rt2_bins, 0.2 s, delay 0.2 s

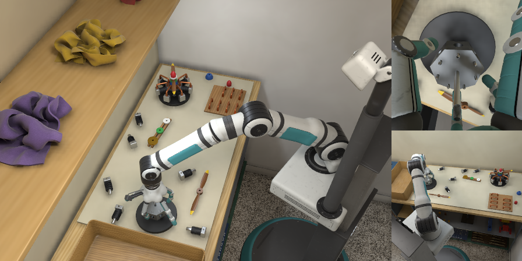R 497 516 90, 0 0 -100, 18 -98 0, 97, tips 0 -57 147, 110 -36 132, 33 46 147, -33 46 147, -113 -37 129. Base. Camera -181 1075 1487, 43 -52 -74, -77 -64 0

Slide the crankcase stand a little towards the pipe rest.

0 128 128 128 128 128 128 100 128 129 128 128 128 128 127 127 128 129 127 128 128 128 128 128 128 128
